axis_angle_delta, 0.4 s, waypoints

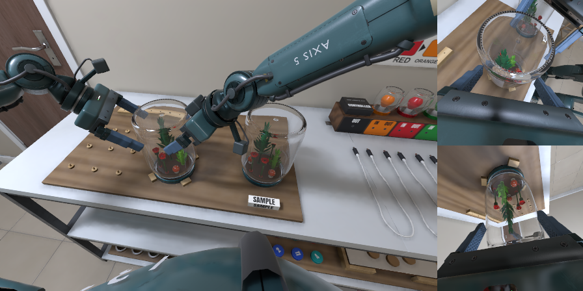R 436 152 995, 21 66 -72, -96 29 -1, 110. L 434 266 996, 25 -65 -72, -94 -34 -2, 110. Base. Head 10 45. Camera 109 14 1295, 70 12 -70, 17 -99 0

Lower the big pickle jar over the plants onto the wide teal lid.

right position: -0.4 1.2 0.0; rotation: 0.75 -0.64 0.18 1.6
left position: -0.4 -1.7 -0.2; rotation: -0.88 -0.06 -0.47 1.1
base: 0.0 0.0 0.0
head: 0.5 0.0
